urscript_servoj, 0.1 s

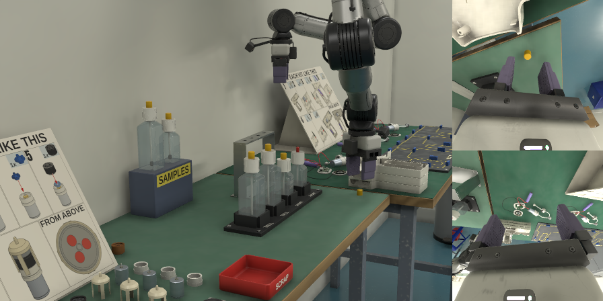R joints -29 10 -15 134 2 -103 18, 196 -193 282, 0 0 -100, 0 -100 0, 94. L joints -5 30 -95 92 -8 -63 -42, -35 122 62, 0 0 -100, -64 77 0, 44. Torso joints 671. Base. Camera 65 1759 479, 15 -96 -21, -99 -15 -2
servoj([-0.5023, 0.1831, -0.2587, 2.3345, 0.0319, -1.8033, 0.3218]) # right
rq_move(0) # right
servoj([-0.0792, 0.5242, -1.6650, 1.6111, -0.1406, -1.0961, -0.7272]) # left
rq_move(135) # left
set_torso([0.671])
set_base([0.000, 0.000, 0.0000])

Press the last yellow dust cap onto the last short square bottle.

servoj([-0.5025, 0.1837, -0.2578, 2.3352, 0.0326, -1.8038, 0.3214]) # right
servoj([-0.0792, 0.4995, -1.6617, 1.5427, -0.1395, -1.0525, -0.7232]) # left
rq_move(176) # left
set_base([0.000, 0.000, -0.0003])
